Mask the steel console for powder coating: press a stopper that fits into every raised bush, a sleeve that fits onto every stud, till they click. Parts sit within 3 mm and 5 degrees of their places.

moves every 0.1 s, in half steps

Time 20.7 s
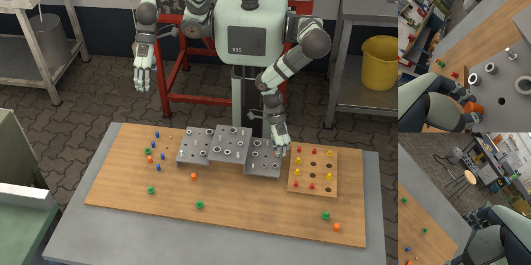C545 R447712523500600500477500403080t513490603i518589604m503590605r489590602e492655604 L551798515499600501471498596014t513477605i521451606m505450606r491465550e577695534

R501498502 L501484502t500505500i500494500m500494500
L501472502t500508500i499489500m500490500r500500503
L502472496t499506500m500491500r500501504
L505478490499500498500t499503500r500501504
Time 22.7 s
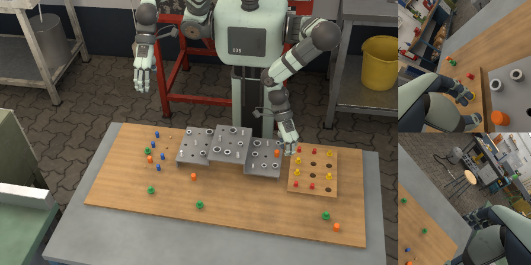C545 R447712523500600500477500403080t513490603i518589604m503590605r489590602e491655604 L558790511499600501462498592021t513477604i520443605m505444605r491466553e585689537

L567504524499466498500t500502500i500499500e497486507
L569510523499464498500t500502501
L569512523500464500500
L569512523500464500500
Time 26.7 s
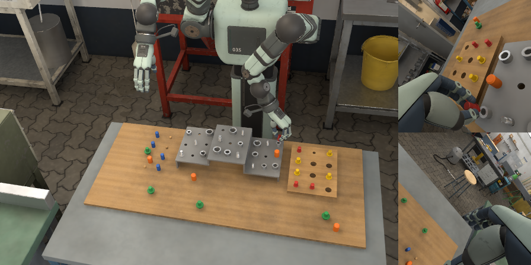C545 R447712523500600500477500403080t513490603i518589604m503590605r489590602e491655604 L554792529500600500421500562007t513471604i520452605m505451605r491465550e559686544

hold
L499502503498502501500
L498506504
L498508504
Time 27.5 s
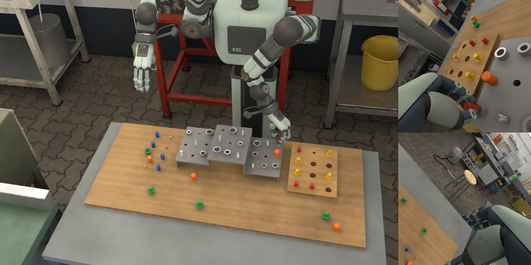C545 R447712523500600500477500403080t513490603i518589604m503590605r489590602e491655604 L554795529499600500422500562007t513471604i520452605m505451605r491465550e557688543

L501510502
hold
hold
hold
L501500502t500498500i500502500m500501500
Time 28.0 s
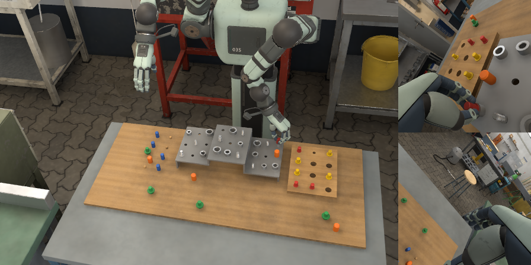C545 R447712523500600500477500403080t513490603i518589604m503590605r489590602e491655604 L553796529499600500422500562007t513471604i520452605m505451605r491465550e556689543

Lt500501500i500501500m500501500
Li500499500m500499500
L502500503
Lt500501500i500498500m500498500
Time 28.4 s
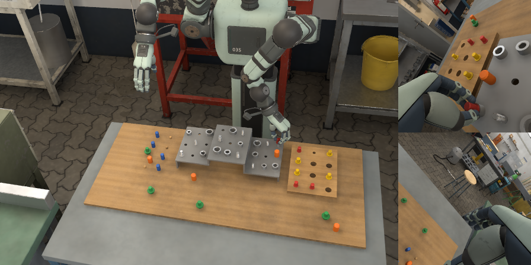C545 R447712523500600500477500403080t513490603i518589604m503590605r489590602e491655604 L553796529499600500422500562009t512472604i520451606m505450605r491465550e556690543

L501496502i500498500m500498500
L501484502t500505500i500494500m500495500
L503472501t500507500i500492500m500493500r500501502
L506472499r500501504
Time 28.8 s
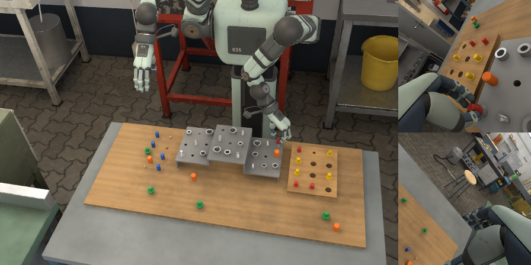C545 R447712523500600500477500403080t513490603i518589604m503590605r489590602e491655604 L554793529499600500422500562018t512476605i520446605m505445605r491465551e558687544

L513480494
L520490487502500499500r500500503
L525498484
L517504489
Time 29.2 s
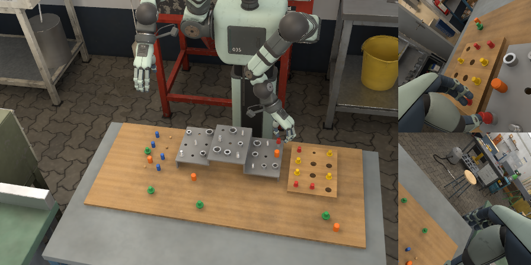C545 R447712523500600500477500403080t513490603i518589604m503590605r489590602e491655604 L557791526500600501422499562025t512479604i520442606m505442605r491466555e562685544

L507510496
L501520502
L499526503
L500528504
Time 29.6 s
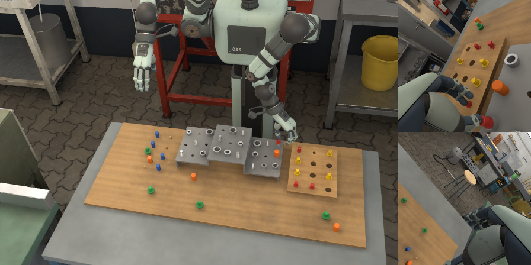C545 R447712524500600499477499403080t513490603i518589604m503590605r489590602e491655604 L557792526499600500422500562023t512478604i520442606m505442605r491466555e562686543

hold
L504526500
Lt501504502
L506520501t502504502
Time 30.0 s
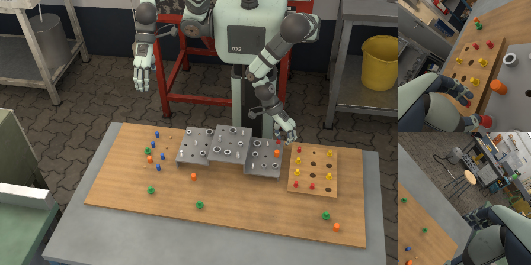C545 R446712524500600500477500403080t513490603i518589604m503590605r489590602e491655603 L557792526499600500422499562023t511478603i520442606m505442605r491466555e562686542

L504500502
L508478502t503504502
L536474497499498498500
L568480492497496499500t500499500e560484493
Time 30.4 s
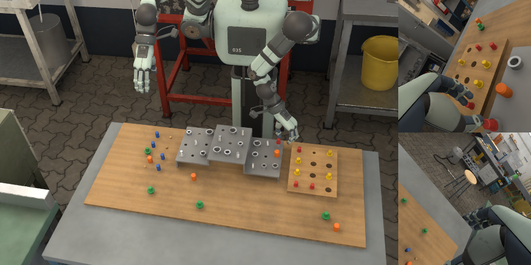C545 R447712522500600500477500403080t513490603i518589604m503590605r489590602e491655604 L560790525499600501422499562027t514482605i520442606m505442605r491466555e565683544

L594498488499494498500e575502481
L605510483500494500500t499498499
L608518480500492500500
L605518479500492500500
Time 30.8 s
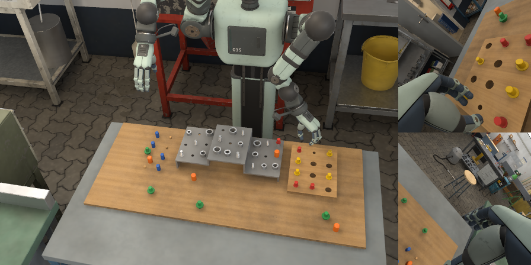C545 R447712523500600500477500403080t513490603i518589604m503590605r489590602e491655604 L581791521499600501419499558025t513480605i520442606m505442605r491466555e582683540

L595518483500494500500
L584518487499496498500
L561524492499496498500
L536526497
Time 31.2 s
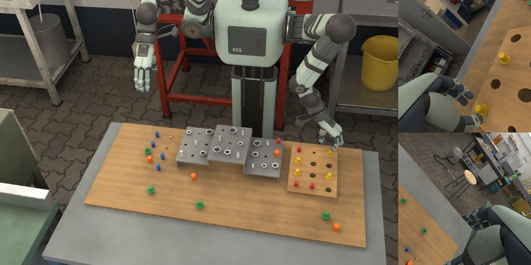C545 R447712523500600500477500403080t513490603i518589604m503590605r489590602e491655604 L598795518500600501417499555025t513480604i520442606m505442605r491466555e596687539

L513518499
hold
hold
hold
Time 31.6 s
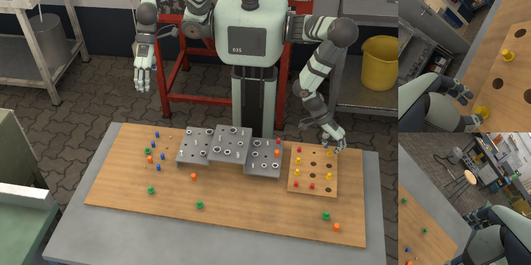C545 R447712523500600500477500403080t513490603i518589604m503590605r489590602e491655604 L600798517500600501416500555025t513480604i520442606m505442605r491466555e597689538

hold
hold
L498514501498500501500t500497500i500505500m500503500
L498530501t500496500i500506500m500505500
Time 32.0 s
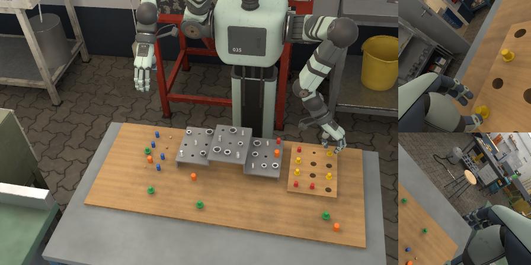C545 R447712523500600500477500403080t513490603i518589604m503590605r489590602e491655604 L600799517500600500416500555024t513479604i520443606m505442605r491466555e597689538

L498530501t500496500i500506500
L498520501t499496500i500506500m501505500
Lt499496500i500506500m501505500
L499504503t500496500i499506500m500505500
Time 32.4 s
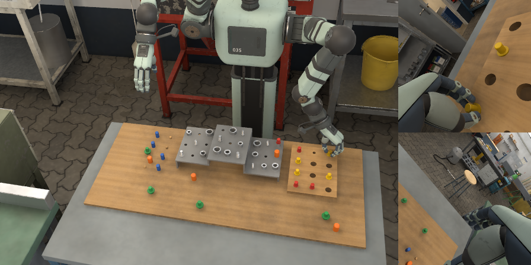C545 R447712523500600500477500403080t513490603i518589604m503590605r489590602e491655604 L600804517499600500416499555012t513474604i520450606m506449605r491466555e596694535

Lt500496500i499507500m500505500
Lt500496500i500506499m500505500
Lt500498499i500503498m500501499
Lt501493498i499503498m500502498r500500498
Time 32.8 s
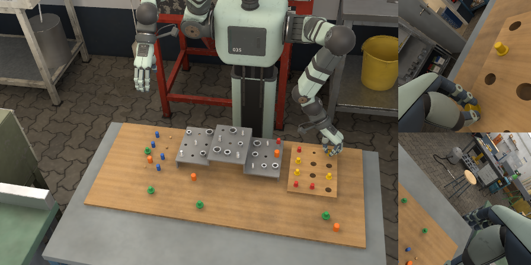C545 R447712523500600500477500403080t513490603i518589604m503590605r489590602e491655604 L600804517499600500416500555006t512473605i521456606m506452606r491466555e596694535

Li499501499
Lt501492498i499503499m500503499r500500497
L499494503m499504499
L499478503
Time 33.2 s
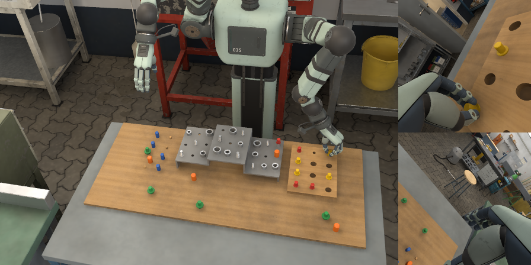C545 R447712523500600500477500403080t513490603i518589604m503590605r489590602e491655604 L599804517499600500416499555006t513472604i520455605m506452605r492466552e596694535

L495460503500502500500r500500498e513470518
L466452502500514500500
L436452503500526500500
L413460500500534500500r500499498
